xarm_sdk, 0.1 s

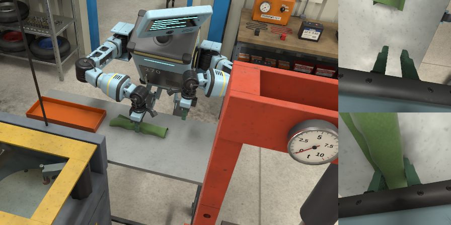R 473 -7 15, 0 0 -100, 100 0 0, 34. L 424 210 124, 0 -1 -100, -100 1 0, 26. Base. Camera 1513 352 1072, -74 -15 -65, -26 96 8
right.set_servo_cartesian([472.9, -6.8, 14.6, 180.0, 0.2, 90.0])
right.set_gripper_position(262)
left.set_servo_cartesian([424.4, 210.5, 124.1, 179.9, -0.4, -90.5])
left.set_gripper_position(200)
base.move(0.0, 0.0, 0.0)

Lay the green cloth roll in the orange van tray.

right.set_servo_cartesian([472.7, -6.9, 13.6, 180.1, 0.2, 89.9])
right.set_gripper_position(186)
left.set_servo_cartesian([424.5, 210.5, 124.0, 179.9, -0.4, -90.5])
